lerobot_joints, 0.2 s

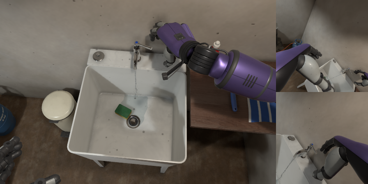R joints 75 76 -64 106 43 -61 56, 865 -688 471, 32 -11 -94, 90 -28 34, 112, tips 27 13 218, 42 151 220, 11 151 220, -17 70 115, -38 68 104. L joints 69 30 -44 127 -132 81 -60, 718 -8 658, 15 -89 -44, -94 -26 22, 168, tips 26 18 216, 37 -182 218, 7 -183 219, -22 -184 213, -49 -181 180. Torso joints 395. Camera 443 -199 1319, 34 -27 -90, -64 -77 -1
{"right_j1.pos": 75.3, "right_j2.pos": 75.6, "right_j3.pos": -64.1, "right_j4.pos": 106.1, "right_j5.pos": 42.5, "right_j6.pos": -60.5, "right_j7.pos": 55.5, "right_grip.pos": 67, "right_thumb_x.pos": 26.7, "right_thumb_y.pos": 12.6, "right_thumb_z.pos": 218.0, "right_index_x.pos": 41.7, "right_index_y.pos": 151.4, "right_index_z.pos": 219.8, "right_middle_x.pos": 11.2, "right_middle_y.pos": 151.0, "right_middle_z.pos": 219.7, "right_ring_x.pos": -17.0, "right_ring_y.pos": 70.0, "right_ring_z.pos": 115.2, "right_little_x.pos": -37.6, "right_little_y.pos": 68.3, "right_little_z.pos": 104.2, "left_j1.pos": 69.3, "left_j2.pos": 30.3, "left_j3.pos": -43.6, "left_j4.pos": 126.5, "left_j5.pos": -131.5, "left_j6.pos": 81.0, "left_j7.pos": -59.7, "left_grip.pos": 100, "left_thumb_x.pos": 26.2, "left_thumb_y.pos": 18.5, "left_thumb_z.pos": 216.2, "left_index_x.pos": 36.9, "left_index_y.pos": -182.3, "left_index_z.pos": 218.3, "left_middle_x.pos": 7.0, "left_middle_y.pos": -182.9, "left_middle_z.pos": 219.3, "left_ring_x.pos": -21.9, "left_ring_y.pos": -184.0, "left_ring_z.pos": 212.7, "left_little_x.pos": -49.1, "left_little_y.pos": -180.8, "left_little_z.pos": 180.0, "t1.pos": 394.6}

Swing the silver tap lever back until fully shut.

{"right_j1.pos": 75.3, "right_j2.pos": 75.5, "right_j3.pos": -64.2, "right_j4.pos": 106.0, "right_j5.pos": 42.4, "right_j6.pos": -60.5, "right_j7.pos": 55.5, "right_grip.pos": 67, "right_thumb_x.pos": 26.7, "right_thumb_y.pos": 12.6, "right_thumb_z.pos": 218.0, "right_index_x.pos": 41.7, "right_index_y.pos": 151.5, "right_index_z.pos": 219.8, "right_middle_x.pos": 11.1, "right_middle_y.pos": 151.1, "right_middle_z.pos": 219.7, "right_ring_x.pos": -17.1, "right_ring_y.pos": 70.0, "right_ring_z.pos": 115.2, "right_little_x.pos": -37.3, "right_little_y.pos": 68.3, "right_little_z.pos": 104.3, "left_j1.pos": 69.3, "left_j2.pos": 30.3, "left_j3.pos": -43.6, "left_j4.pos": 126.5, "left_j5.pos": -131.5, "left_j6.pos": 80.9, "left_j7.pos": -59.7, "left_grip.pos": 100, "left_thumb_x.pos": 26.2, "left_thumb_y.pos": 18.5, "left_thumb_z.pos": 216.2, "left_index_x.pos": 36.9, "left_index_y.pos": -182.3, "left_index_z.pos": 218.3, "left_middle_x.pos": 7.0, "left_middle_y.pos": -182.9, "left_middle_z.pos": 219.3, "left_ring_x.pos": -21.9, "left_ring_y.pos": -184.0, "left_ring_z.pos": 212.7, "left_little_x.pos": -49.1, "left_little_y.pos": -180.7, "left_little_z.pos": 180.0, "t1.pos": 394.5}
